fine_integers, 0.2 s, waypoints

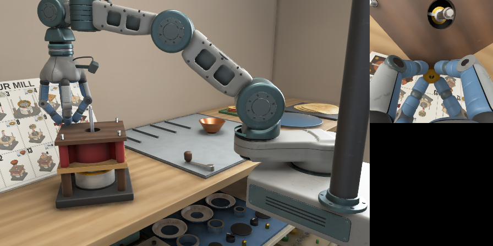R 559 426 186, 0 0 -100, 39 92 0, 20, tips 0 -20 157, 20 0 157, 0 20 157, -19 0 157. Base. Camera -265 817 397, 68 -69 -26, -71 -70 0
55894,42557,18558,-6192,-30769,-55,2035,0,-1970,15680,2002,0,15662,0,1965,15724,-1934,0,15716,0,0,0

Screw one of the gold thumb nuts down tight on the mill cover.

55890,42721,18540,-14071,-28066,-62,559,0,-964,15272,291,0,14759,-100,167,14826,-134,0,14811,-3,0,-2
